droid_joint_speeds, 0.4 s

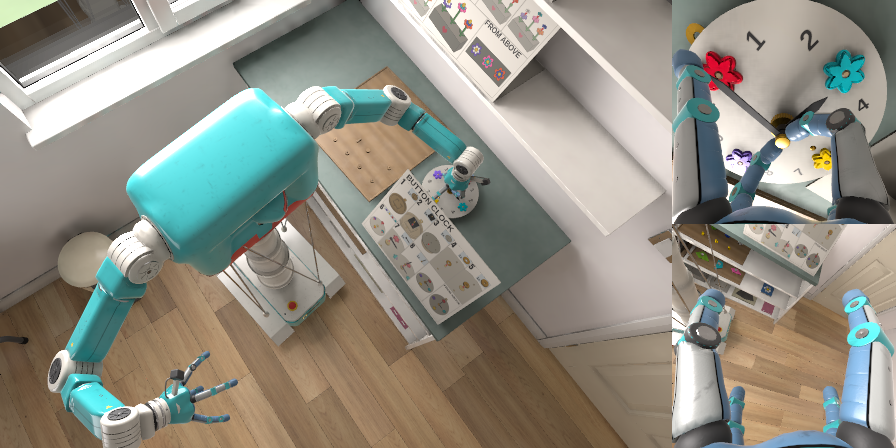R joints 14 64 19 117 -65 93 -113, 356 -339 1234, 18 73 -66, 91 -38 -18, 126, tips 0 -73 123, 72 0 123, 0 72 123, -72 0 123. L joints 5 54 -3 77 -126 83 -19, 351 592 865, 0 0 -100, 98 -19 0, 10, tips 0 12 111, 88 0 115, 0 -11 111, -90 0 114. Torso joints 593. Base. Camera 521 -137 2346, -22 22 -95, 68 73 1

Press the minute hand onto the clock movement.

[0.00, 0.00, 0.00, 0.00, 0.00, 0.00, 0.00, 0.00, 0.000, 0.000, 0.000, 0.000, 0.000, 0.000, 0.000, 0.000, 0.000, 0.000, 0.000, 0.000, 0.00, 0.00, 0.00, 0.00, 0.00, 0.00, 0.00, 0.86, 0.000, 0.012, 0.003, -0.003, 0.000, 0.002, 0.000, -0.014, 0.001, 0.008, 0.000, 0.005, 0.000, 0.000, 0.000, 0.000]
